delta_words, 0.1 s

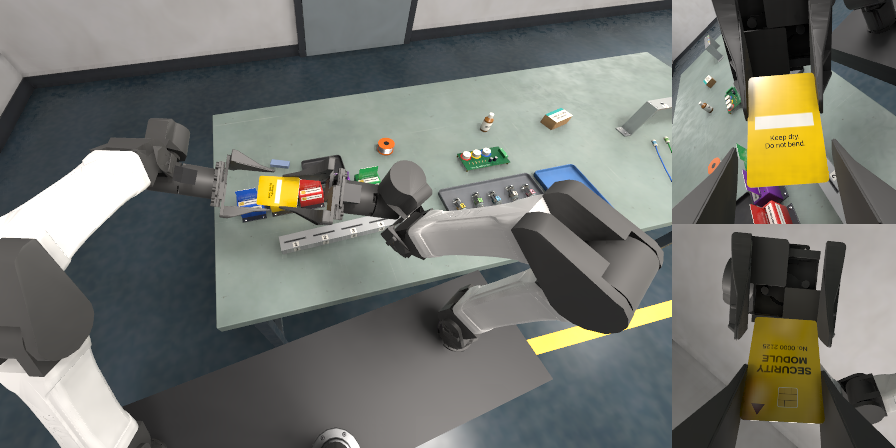R -88 414 331, -98 -21 0, -11 50 -86, 53. L -129 422 344, 92 38 10, -12 51 -86, 70. Camera 1493, 0 84 54, 100 0 0

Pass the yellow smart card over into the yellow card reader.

R right 0 close 3 L right 4 down 2 near 1 tipaway 0
